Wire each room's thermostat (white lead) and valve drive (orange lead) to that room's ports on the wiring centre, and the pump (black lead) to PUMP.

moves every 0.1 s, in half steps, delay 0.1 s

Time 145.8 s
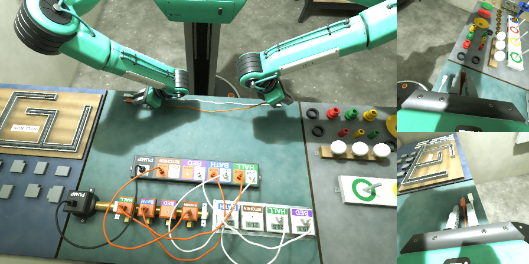C563 R438678375419557511513500599019e421578356 L574653357572569504512493401012e616570362

R485518502
R479510506
R475504507
R478502504
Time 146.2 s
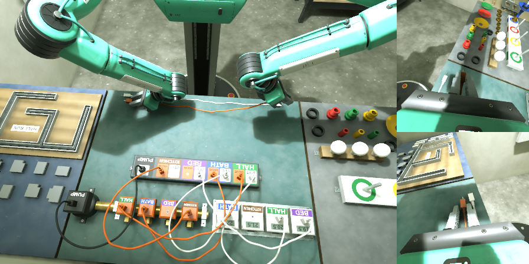C563 R435681375419557511513500599019e419581356 L574654357572569504512493401012e616570362

R485502502
R489502504
R492502503
R493502502
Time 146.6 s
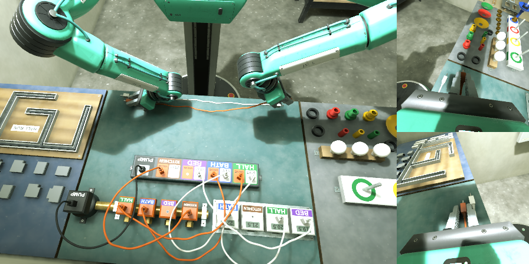C563 R432682376419557511513500599019e417581356 L575654357572569504512493401012e616570362

R494502500498502499481
R496502502
hold
hold
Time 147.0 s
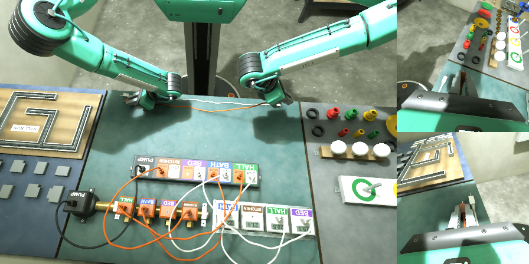C563 R432682376419557511514500599012e416580357 L574654357572569504512493401012e616570362

R496500502 L499496502
R499492502 L496488502
R502476501 L492476501
R508452499 L487458499499498502500e495466506
R513432498498504496500 L481442494499494504500e485440511
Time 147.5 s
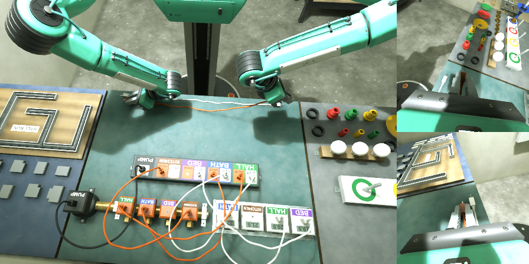C563 R432678375419558511514500599012e416579357 L573650356572569504512493401012e616569362

R518414489496508489500 L469428487496488510500e487438515
R518404479495512485500 L462420477493480515500e500454518
R519412466494516482500 L458426472493476520500e507468519
R521422455494518479500 L459434467493474523500
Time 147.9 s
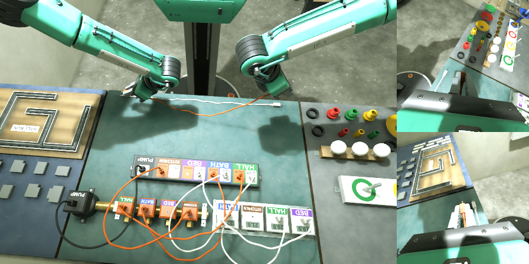C563 R436660372425565514520502598012e410564362 L567635353565576509523491403012e614558366

R521430449496518478500e456454536 L459438467492472525500
R520432446496518478500 L459440467492472525500
R520432443494518479500 L455444463493472526500
R519430442496516480500 L449450461493472526500
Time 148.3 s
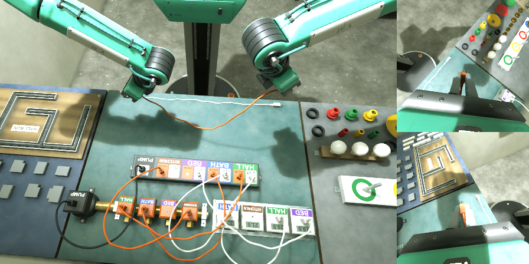C563 R441646360439577521533500594012e400554370 L558622345547587516544493410012e616553369

R520428440497514479500 L442462457492474527500
R521426439496514478500e487480518 L436474455491476529500
R524424436496512478500e494480513 L430486452492476530500
R527424433496510478500e501486508 L427492453491478529500
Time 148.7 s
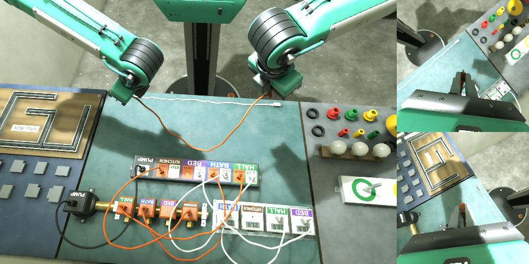C563 R445630347455586525543497590012e395549375 L546615335525595518561499421012e614552368

R529430427494508476500e507494501 L424494450489480528500e473508479
R534440418491506474500e512502492 L420496449486482528500e474520475
R539458409487504473500e519512482 L417494449484484528500
R544478401487504470500e524522476 L416496448481486528500
